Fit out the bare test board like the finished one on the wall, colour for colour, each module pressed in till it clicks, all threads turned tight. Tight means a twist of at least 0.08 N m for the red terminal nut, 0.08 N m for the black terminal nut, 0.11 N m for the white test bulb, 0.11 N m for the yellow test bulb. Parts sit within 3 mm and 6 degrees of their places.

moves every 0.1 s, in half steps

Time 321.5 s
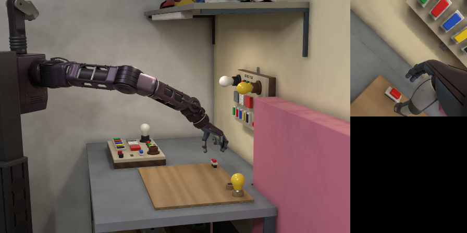C511 R538624721500600500597500523055t512506604i520573605m505573606r492534555l482533550e459550692

hold
hold
hold
hold
R494498503
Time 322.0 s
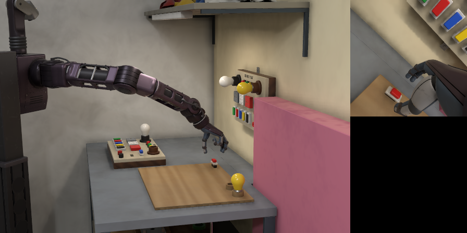C511 R538624721500600500597500523055t512506604i520573605m505573606r492534555l482533550e459551692

hold
hold
hold
R496506503t500506500i500495500m500495500
R498514502
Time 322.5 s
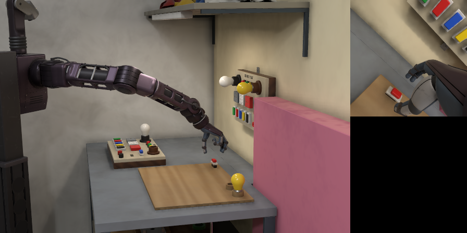C511 R538624721500600500597500523052t512507604i520572605m505572606r492534555l482533550e459551692

R498520502m500495500
R498522502t500504500i500495500m500495500
R498522500t500504500i500495500m500495500e502516514
R496522503t500504500i500495500m500494500
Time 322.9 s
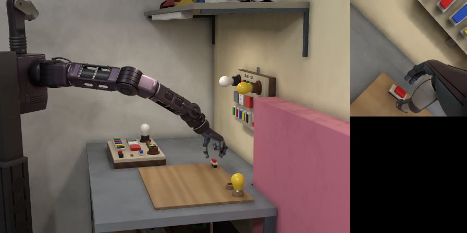C511 R538629721500600500597500523039t512513604i520565605m505565606r492534555l482533550e460553695

R496518501t500504500i500495500m500494500
R496514503t500504500i500494500m500494500
R496510501t500504500i500494500m500494500
Rt500504500i500494500m500494500
